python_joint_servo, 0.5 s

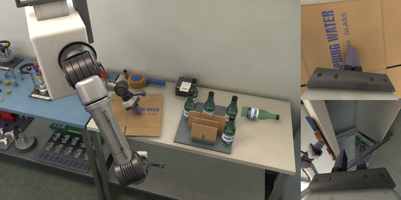R joints 12 38 -83 75 26 14 88, 257 -135 836, 34 75 -57, -23 -52 -82, 24. L joints -13 18 -26 95 23 -46 -24, 334 140 892, 38 -36 -85, -70 -72 -1, 0. Torso joints 647. Base. Camera -27 -1029 2039, 27 71 -66, 93 -37 -3
right.servo_j([0.204, 0.657, -1.456, 1.317, 0.448, 0.238, 1.544])
right.gripper.move(0.024)
left.servo_j([-0.219, 0.314, -0.448, 1.661, 0.398, -0.802, -0.412])
left.gripper.move(0.000)
torso.move(0.647)
base.move(0.000, 0.000, 0.000)

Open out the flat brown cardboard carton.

right.servo_j([0.202, 0.660, -1.454, 1.322, 0.448, 0.236, 1.542])
left.servo_j([-0.268, 0.230, -0.475, 1.671, 0.275, -0.801, -0.370])
